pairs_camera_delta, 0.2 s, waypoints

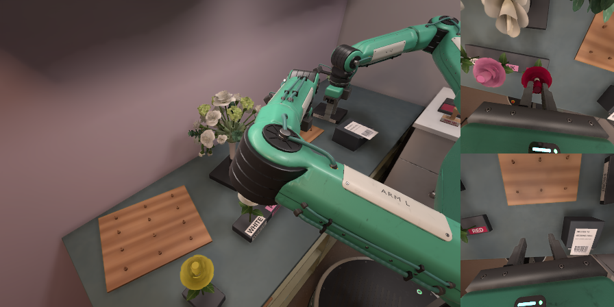R 380 -151 909, 2 76 65, 63 -52 58, 47. L 199 -28 774, 4 75 66, 64 -53 56, 18. Base. Camera 687, -3 -76 -65

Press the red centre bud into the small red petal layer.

R: position x=+0 y=+0 z=+0 rotation rx=+0.1 ry=+0.0 rz=+0.0 | L: position x=+1 y=+4 z=+4 rotation rx=+0.0 ry=+0.0 rz=-0.1 grip=-4 | base forward=+0 left=+0 turn_left=+0.0
